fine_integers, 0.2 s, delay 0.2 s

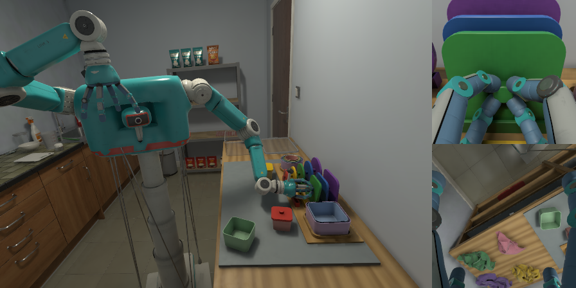R 355 0 1386, 0 0 -100, 0 100 0, 126, tips 0 -73 123, 72 0 123, 0 72 123, -72 0 123. L 222 715 924, 19 97 -14, 71 -4 70, 12, tips 0 12 122, 13 0 122, 0 -13 122, -13 0 122. Base. Camera 1001 215 1485, -93 11 -34, 15 99 -9
35463,-35,138591,1,-31404,11,12610,0,-7259,12320,7236,0,12328,0,7240,12327,-7238,0,12328,22219,71545,92359,-9939,-18666,-17617,1231,0,1242,12215,1322,0,12240,0,-1329,12230,-1260,0,12201,0,0,0

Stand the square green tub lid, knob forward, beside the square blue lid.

35489,-35,138585,0,-31408,10,12610,0,-7253,12323,7235,0,12329,0,7235,12329,-7235,0,12329,22212,71343,92340,-9941,-18666,-17610,1284,0,1422,12225,1500,0,12255,0,-1502,12244,-1434,0,12215,6,3,0
